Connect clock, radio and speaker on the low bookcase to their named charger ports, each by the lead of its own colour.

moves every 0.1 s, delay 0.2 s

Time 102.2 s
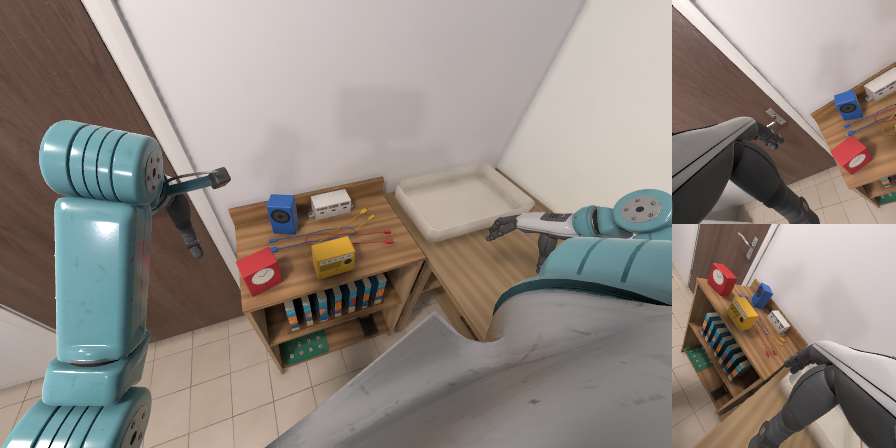C548 R601618336500600500443500582096t515488623i521606624m504606625e602590252 L436584323500600500557500418096t515512623i521394624m504394625e435587254 E465547

hold
Lm500502500
Li498500500m500519499
Li496500500m500544485
Li495500500m501555462
Lm502541456
Li498500500m502518469
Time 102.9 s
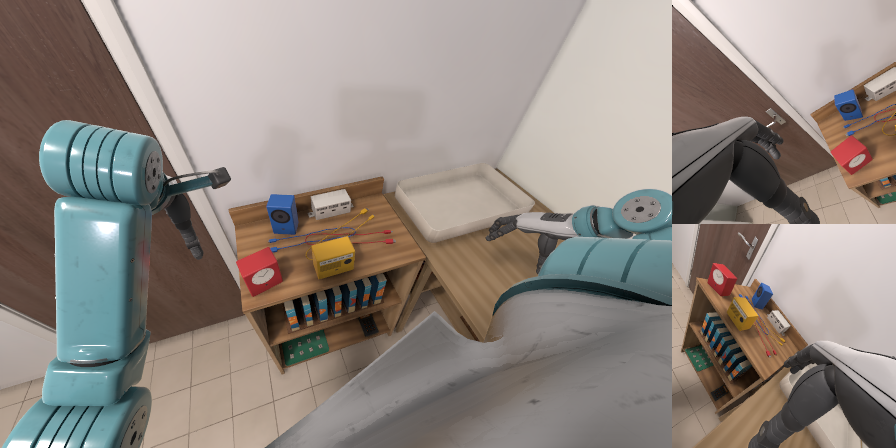C548 R601618336500600500443500582096t515488623i521606624m504606625e602590252 L436584323500600500557500418080t515512623i517394624m504439609e435587254 E465547

Lm501504487
Lm500501494
Lm500500495
Rm500498500
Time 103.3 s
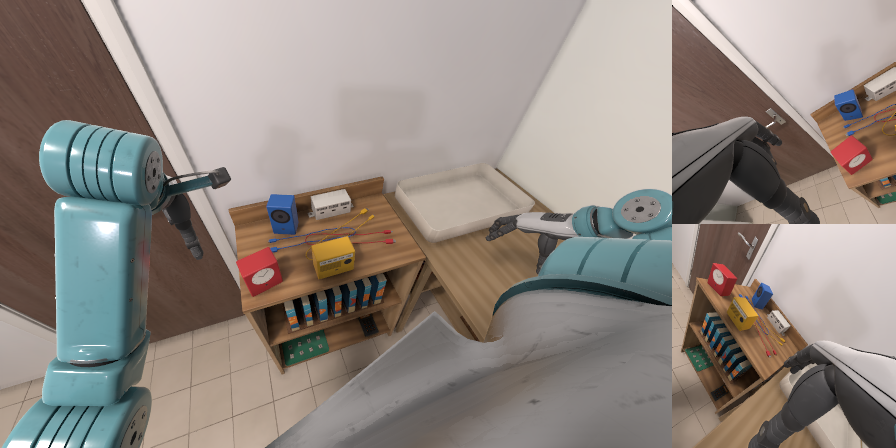C548 R601618336500600500443500582096t515488623i521606624m504606625e602590252 L436584323500600500557500418072t515512623i516395624m506457578e435587254 E465547

Ri498500500m500481499
Ri496500500m500456485
Ri495500500m501445462
Rm502459456
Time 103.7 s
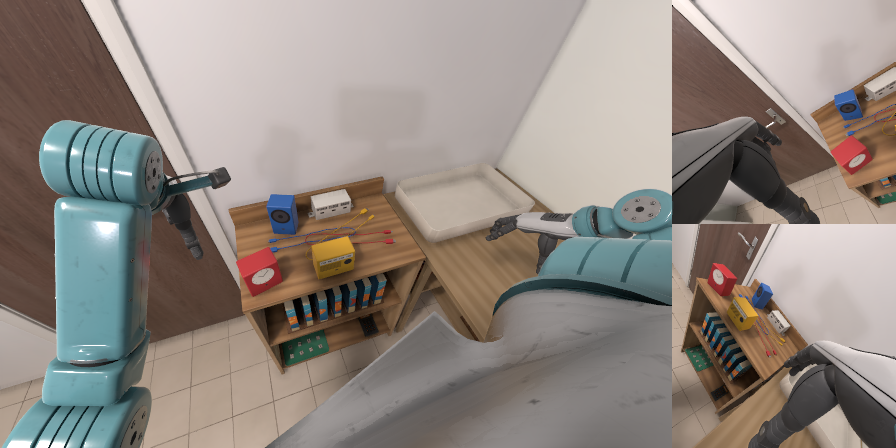C548 R601618336500600500443500582092t515488623i519605624m504584623e602590252 L436584323500600500557500418072t515512623i516394624m506457574e435587254 E465547

Ri498500500m502482469
Rm501496487
Rm500499494
Ri499499500m500500495
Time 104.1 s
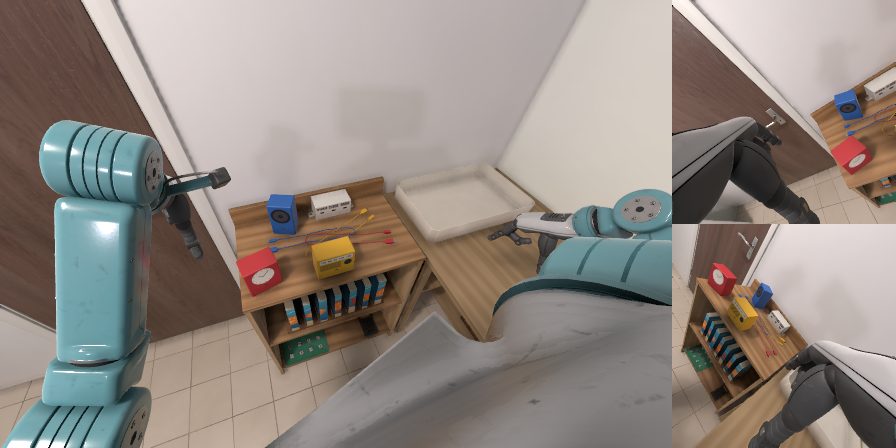C548 R601618336500600500443500582072t515488623i516605624m506544579e602590252 L436584323500600500557500418072t515512623i516394624m506457574e435587254 E465547

R488499502t500506501i499494501 L490504497t500494501i500505501e489502496
R470498505t500511501i500489501 L474509493t500489501i500511501e471504488
R462497506t500512501i500486498 L461513485t500488501i500512501e457505478
R464497506t500511499i500487493 L456513475t500489499i499513495e450505469
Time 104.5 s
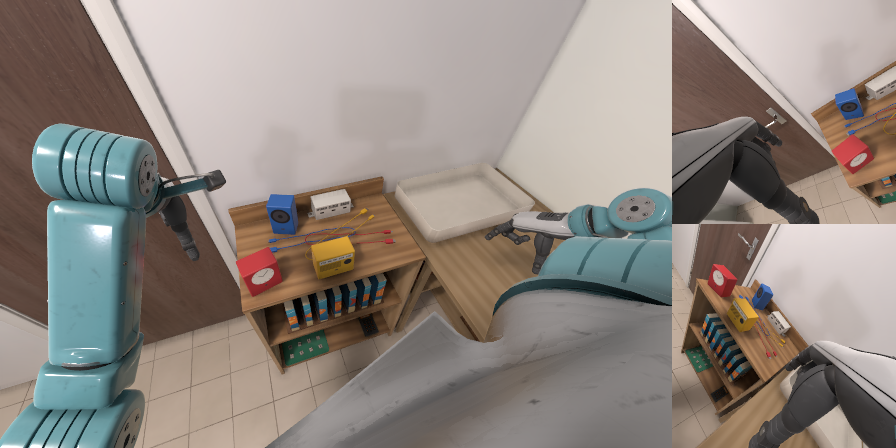C548 R595618337500600500443500582063t515494624i515598625m506544574e601591253 L431585322500600500557500418063t515506624i516401625m506457574e429587252 E465547

R469498505t500511493i500487485 L464509463t500489493i500513487e450504463
R471499505t500512485i501488485 L477504452t500488485i501513483e453502459
R471498505t500511484i501490490 L486500447t500489484i501510488e449492455
R470498505t501509489i502490497 L490499444t501491489i501510495e448483453
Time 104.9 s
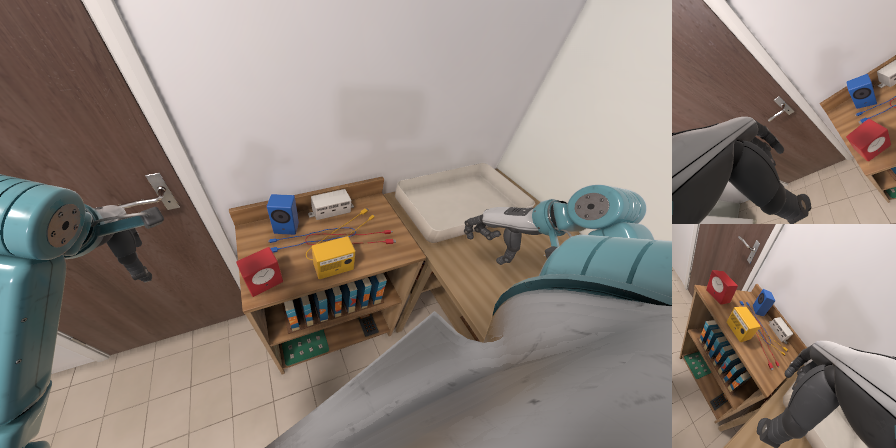C548 R581617340500600500443500582037t516510618i515579611m506544574e599594256 L416589307500600501557501418037t516490618i516420613m506457574e409589236 E465547

R470498505t501512495i501494500 L492498447t501488495i501510499e458482455
R471498505t501510498i500495500 L493498453t501490498i501506499e472487459
R472498505t500501499i500496499 L496498468t500496499i500503500e484492472
R471498505t500505498i502489496m500500498 L499499486i500501500
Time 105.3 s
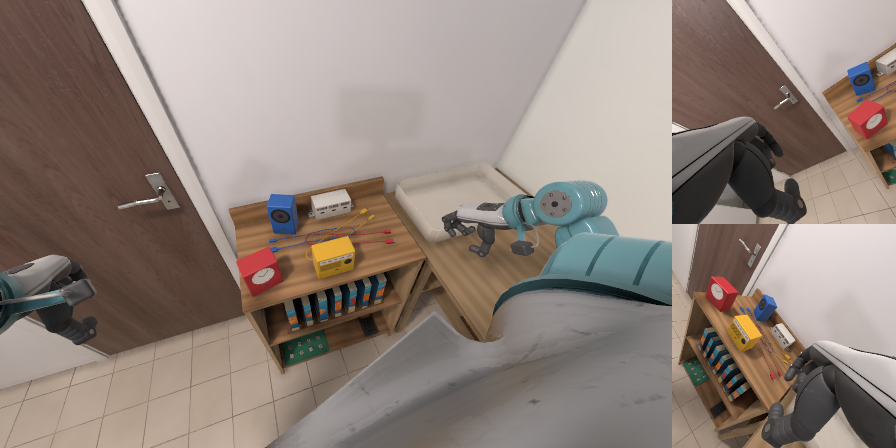C548 R568616342500600500443500582019t517523607i517570608m506544574e598596260 L413589285499600501557501418018t517477607i517431608m506457574e391583217 E465547

R470498505t500499500i500499500m500500501 Lt500501500
R470498505t501502500m500500501 Lt501498500
R471498503t501501501 Lt500499499i500503499
R471496501 Lt500495499i501506498m500500497
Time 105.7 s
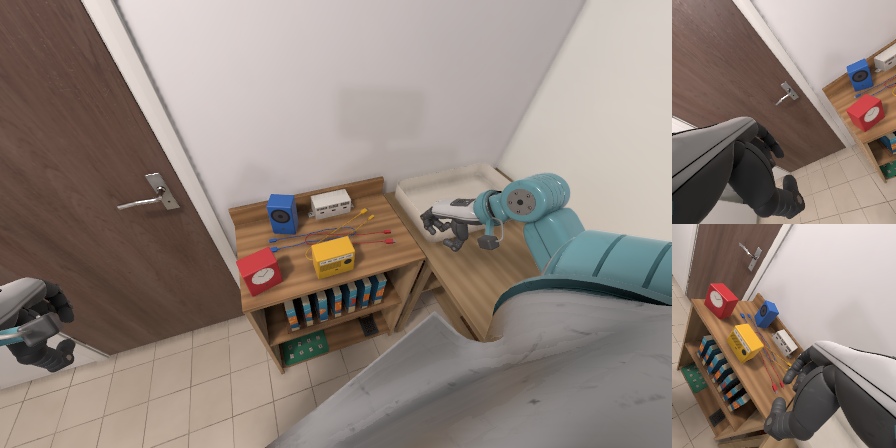C548 R555615344500600500443500582015t517525606i517566607m506543574e595598266 L412588281500600500557500418017t517476606i517432608m506457574e389582213 E465547

R471496500t500501500 Lt500499500i500501500m500500501
R470496500 Li499498501m500500501
R471495498 Li499497501
R471493496
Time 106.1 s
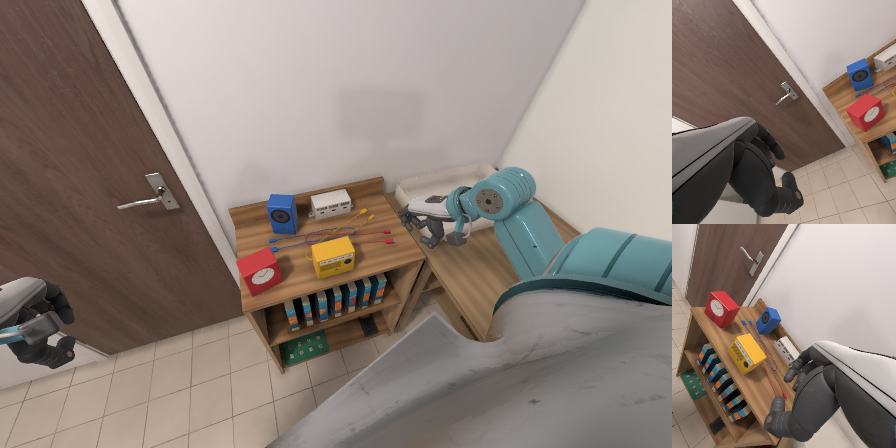C548 R542614344500600500443500582014t517526606i517567608m506543574e592600274 L412588281500600500557500418013t517474606i517434607m506457574e389582214 E465547

R472493494
R472493493e485506515
R472493493
R471493493
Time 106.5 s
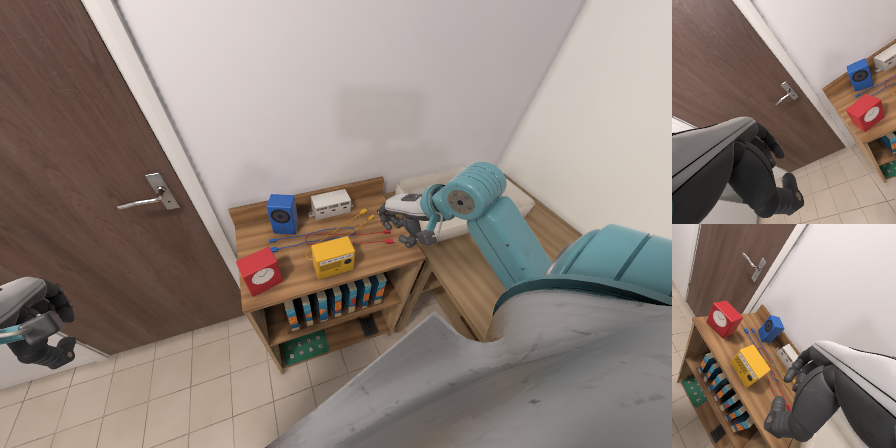C548 R530611342500600500443500582014t517526606i517567608m506543574e587602281 L412588281500600500557500418014t517474606i517433608m506457574e389582214 E465547

R472493493
R472492492
R472492492
R471493493
